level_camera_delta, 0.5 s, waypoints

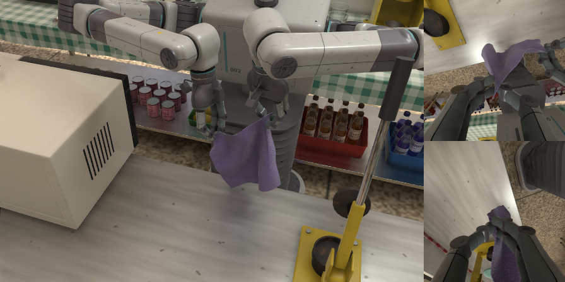R 6 613 729, 14 98 -17, 61 5 79, 0, tips 0 -7 147, 12 3 147, -12 5 149. L 133 536 697, 13 97 19, -82 0 58, 0, tips 0 7 147, 12 -7 148, -12 -6 147. Camera 1602, 0 66 75, 100 0 0

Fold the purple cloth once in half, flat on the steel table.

R496490532518482503500t500514493i500491496m500487494 L509515524506542511501t500485493i500512495m500510495
